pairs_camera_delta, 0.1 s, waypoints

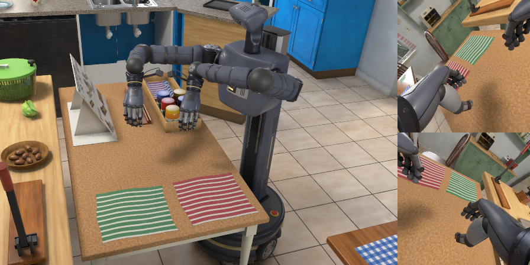R -241 -51 1721, 2 86 52, -1 52 -86, 46, tips 15 16 124, 21 77 125, 4 77 125, -12 77 122, -28 80 109. L -61 -36 1715, -13 84 52, 14 -50 85, 46, tips 15 -17 124, 21 -77 125, 4 -77 126, -13 -78 122, -28 -79 109. Base. Camera 1035, 5 -85 -52

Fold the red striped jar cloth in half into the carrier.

R: position x=+0 y=+0 z=+0 rotation rx=-0.9 ry=-0.1 rz=+0.0 grip=+1 thumb thumb_x=+0 thumb_y=+0 thumb_z=+0 index index_x=+0 index_y=+0 index_z=+0 middle middle_x=+0 middle_y=+0 middle_z=+0 ring ring_x=+0 ring_y=+0 ring_z=+0 little little_x=+0 little_y=+0 little_z=+0 | L: position x=+0 y=+0 z=+0 rotation rx=-0.5 ry=-0.1 rz=+0.1 grip=-1 thumb thumb_x=+0 thumb_y=+0 thumb_z=+0 index index_x=+0 index_y=+0 index_z=+0 middle middle_x=+0 middle_y=+0 middle_z=+0 ring ring_x=+0 ring_y=+0 ring_z=+0 little little_x=+0 little_y=+0 little_z=+0 | base forward=+0 left=+0 turn_left=+2.5
